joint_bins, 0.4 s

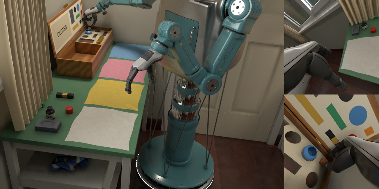R joints -39 45 66 56 76 -38 -35, 80 -840 839, -3 -20 -98, 70 -71 13, 12, tips 15 28 124, 15 66 125, 7 44 72. L joints 21 -3 -23 130 -12 -110 17, 431 116 949, 0 0 -100, -100 0 0, 96, tips 15 12 123, 21 -106 124, 4 -106 125. Torso joints 319. Base. Camera 1072 846 1493, -57 -64 -52, -77 63 7

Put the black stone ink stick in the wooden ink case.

108 114 139 167 114 121 157 32 128 128 128 128 128 128 127 128 129 128 128 128 128 128 128 128 255 128 128 128 128 128 128 128 128 128 128 128 128 128
